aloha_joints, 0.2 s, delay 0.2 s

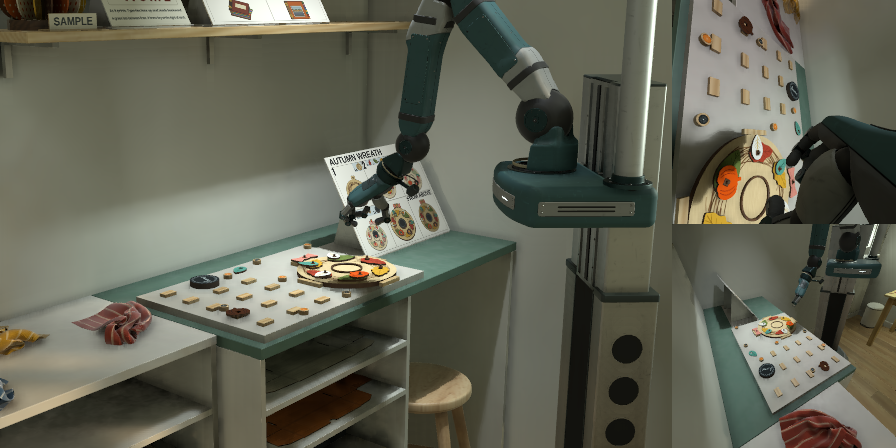R joints 33 33 140 -32 -40, 405 -235 165, -8 -41 -91, 100 -3 -8, 24, tips 16 20 106, 16 74 108, 6 44 74. Torso joints 767. Base. Camera 534 1837 676, -3 -97 -24, -100 3 0
[0.573, 0.569, 2.445, -0.560, -0.702, 0.25, 0.016, 0.020, 0.106, 0.016, 0.074, 0.108, 0.006, 0.044, 0.074, 0.767, 0.000, 0.000, 0.000]

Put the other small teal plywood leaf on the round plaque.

[0.572, 0.570, 2.445, -0.561, -0.702, 0.25, 0.016, 0.020, 0.106, 0.016, 0.074, 0.108, 0.006, 0.043, 0.073, 0.767, 0.000, 0.000, -0.136]
